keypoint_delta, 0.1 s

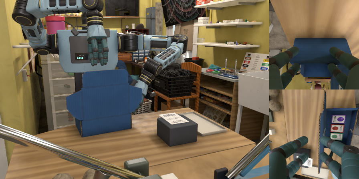R -137 106 877, 8 98 -20, -39 21 90, 21, tips 19 -19 131, 19 19 131, -19 19 132, -19 -19 131. L -32 337 1028, -54 81 -24, 40 0 -92, 56, tips 19 36 131, 19 -36 131, -19 -36 131, -19 36 131. Base. Camera 1290, 0 24 97, 100 1 0

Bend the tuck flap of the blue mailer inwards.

R500500498499502504502500496t500500500i500499500m500500500r500501500 L496509498506505500503503508t500500500i500500500m500499501r500498501
